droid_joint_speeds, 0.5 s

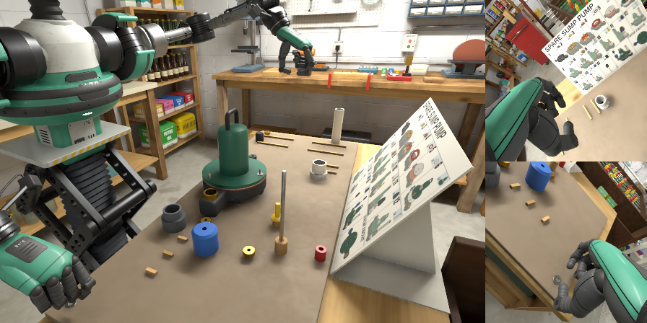R joints 64 101 -97 134 36 -29 48, 341 -320 853, 0 0 -100, 97 25 0, 15, tips 17 25 106, 18 68 108, 6 43 75, -10 40 66, -21 39 59. L joints 122 71 -105 99 86 -65 23, 546 341 1125, 0 0 -100, -99 10 0, 14, tips 17 -26 107, 18 -67 108, 6 -44 74, -10 -40 66, -21 -39 59. Torso joints 290. Base. Camera 753 -484 1254, -38 82 -43, 91 41 -3

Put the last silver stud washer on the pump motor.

[-0.02, -0.06, -0.08, -0.06, -0.18, 0.05, 0.14, 0.84, 0.000, 0.000, 0.000, 0.000, 0.000, 0.000, 0.000, 0.000, 0.000, 0.000, 0.000, 0.000, 0.000, 0.000, 0.000, 0.00, 0.00, 0.00, 0.00, 0.00, 0.00, 0.00, 0.85, 0.000, 0.000, 0.000, 0.000, 0.000, 0.000, 0.000, 0.000, 0.000, 0.000, 0.000, 0.000, 0.000, 0.000, 0.000, 0.000, 0.000, 0.000, 0.000]
